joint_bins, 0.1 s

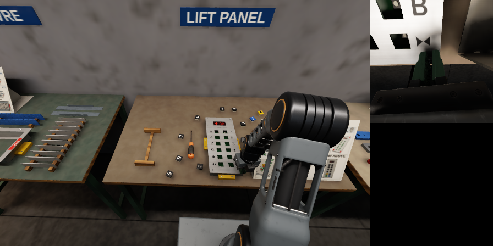R joints 14 31 125 -1 23 -22, 411 -86 58, 0 -1 -100, 17 -99 1, 8. Torso joints 579. Base. Camera 20 170 758, 70 3 -72, 4 -100 0

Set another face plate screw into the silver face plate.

128 129 128 128 127 128 1 128 128 128 128
